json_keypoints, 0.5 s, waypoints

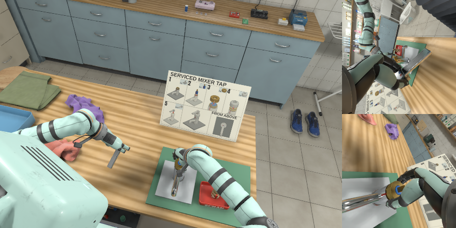R 471 -168 134, -1 -2 -100, 76 65 -2, 57, tips 12 4 105, 17 74 105, 4 74 105. L 432 69 211, 41 -10 -91, 24 97 0, 21, tips 13 -20 104, 18 -53 106, 4 -54 105. Base. Camera -51 -203 1001, 67 11 -74, 23 -97 6
{"right": {"points": [471.5, -166.0, 253.8, 441.3, -193.3, 134.4, 500.3, -143.4, 133.1], "thumb": [12.2, 4.2, 104.5], "index": [17.4, 73.9, 105.4], "middle": [3.5, 74.2, 105.2]}, "left": {"points": [383.2, 81.0, 320.3, 437.0, 88.4, 211.4, 427.2, 49.1, 211.4], "thumb": [13.2, -20.1, 104.5], "index": [18.1, -52.8, 105.7], "middle": [4.1, -53.8, 105.3]}, "base": [0.0, 0.0, 0.000]}

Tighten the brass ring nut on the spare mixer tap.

{"right": {"points": [473.5, -169.3, 255.6, 481.4, -207.7, 135.7, 464.7, -131.7, 135.6], "thumb": [11.5, 3.5, 104.5], "index": [17.5, 74.0, 105.4], "middle": [3.0, 74.1, 105.1]}, "left": {"points": [383.6, 81.0, 320.4, 435.4, 81.0, 211.4, 429.3, 56.3, 211.4], "thumb": [15.9, -42.0, 97.5], "index": [17.0, -37.9, 100.1], "middle": [4.1, -48.6, 103.2]}, "base": [0.1, 0.1, 0.000]}
